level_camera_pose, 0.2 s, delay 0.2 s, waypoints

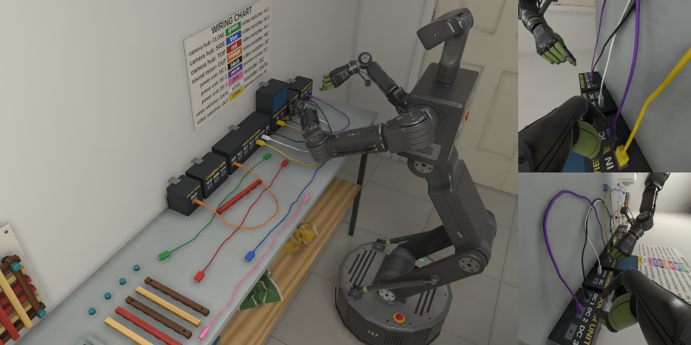R 296 962 1869, -72 57 40, -49 -1 -87, 9, tips 16 29 124, 16 64 126, 6 43 74, -10 40 66, -21 39 60. L 116 1012 1687, -67 60 43, -54 1 -84, 12, tips 14 -28 124, 15 -66 126, 7 -44 66, -10 -41 59, -22 -41 54. Base. Camera 1911, -1 62 78, 100 1 0
R574740717428557540451499413009t500500500i500500500m500500500r500500500l500500500 L529753672433560543446501416012t500500500i500500500m500500500r500500500l500500500 B500500500

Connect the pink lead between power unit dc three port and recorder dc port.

R574741717428556540452500412009t501500500m501500499 L534747669433560543446500416011t500499500m500501504r500501504l501501503
